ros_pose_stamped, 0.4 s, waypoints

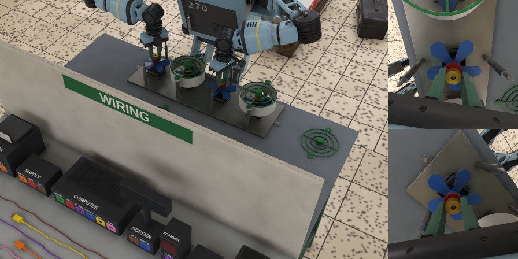R 351 -139 114, 0 0 -100, -81 59 0, 27. L 382 188 115, 0 0 -100, 92 -39 0, 27. Base. Camera 1823 712 1445, -63 -28 -73, -42 91 1
right_pose: {position: {x: 0.3510, y: -0.1391, z: 0.1139}, orientation: {x: 0.451, y: -0.892, z: -0.001, w: 0.001}}
right_gripper: {position: 0.0266}
left_pose: {position: {x: 0.3822, y: 0.1881, z: 0.1149}, orientation: {x: -0.832, y: -0.554, z: 0.002, w: 0.002}}
left_gripper: {position: 0.0266}
base: {forward: 0.0000, left: 0.0000, turn_left: 0.000}

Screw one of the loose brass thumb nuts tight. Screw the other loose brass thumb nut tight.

right_pose: {position: {x: 0.3509, y: -0.1391, z: 0.1140}, orientation: {x: 0.025, y: -1.000, z: -0.001, w: 0.000}}
right_gripper: {position: 0.0175}
left_pose: {position: {x: 0.3821, y: 0.1881, z: 0.1150}, orientation: {x: -0.990, y: -0.143, z: 0.001, w: 0.002}}
left_gripper: {position: 0.0174}
